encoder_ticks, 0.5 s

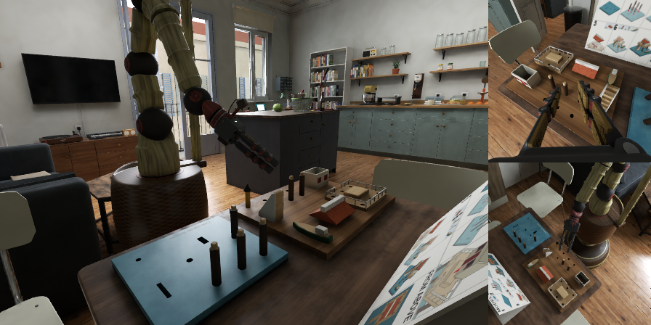R joints -10 -13 30 134 128 28 29, 486 187 887, 61 49 -63, 63 -78 1, 38. Torso joints 49. Camera 1006 -272 1062, -79 56 -25, 58 81 -3
1933,1896,2384,3577,3507,2369,2378,38,49

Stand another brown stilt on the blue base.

1894,1921,2469,3523,3617,2402,2282,38,49
